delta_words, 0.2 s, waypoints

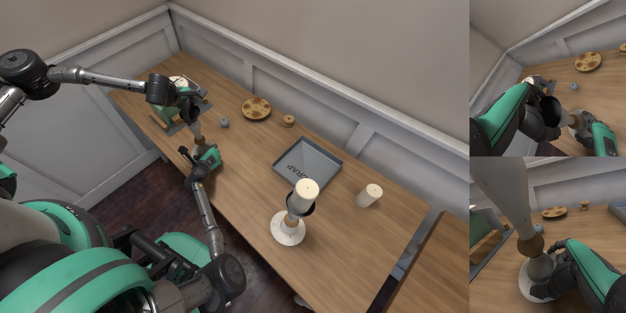R -191 767 511, -42 69 59, 81 -1 59, 54, tips 23 1 125, 19 95 125, 6 46 63, -11 43 56, -22 42 51. L -197 535 521, -1 100 1, -6 1 -100, 40, tips 16 -8 124, 15 -84 125, 6 -43 72, -10 -41 65, -21 -39 58. Base. Camera 794, -7 84 53, 100 8 0

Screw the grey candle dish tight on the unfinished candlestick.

R left 1 down 15 near 1 tipnear 2 close 16t493514500i497484501m500499501r500500500l501499500 L down 1 away 3 tipnear 1 cw 25 close 15t500481499i501518498m500500497r500500497l501500497 B500501500
